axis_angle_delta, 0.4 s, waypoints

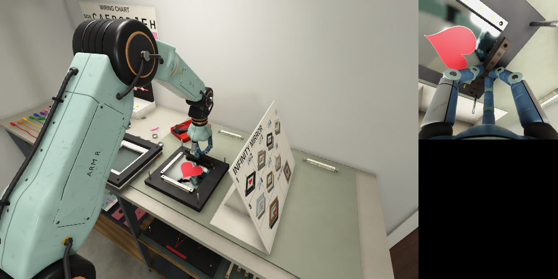R 470 -254 905, -1 0 -100, 84 -54 -1, 6, tips 0 -17 146, 4 6 145, -7 6 144. Base. Camera -139 -235 1445, 79 -7 -61, -7 -100 3

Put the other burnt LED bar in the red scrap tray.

position: 0.2 0.0 1.3; rotation: 0.02 -0.12 -0.99 2.0; gripper: 0.0; thumb: 0.0 1.6 -0.8; index: -1.6 -1.3 -1.3; middle: 1.4 -0.9 -1.0
base: 0.0 0.0 0.0
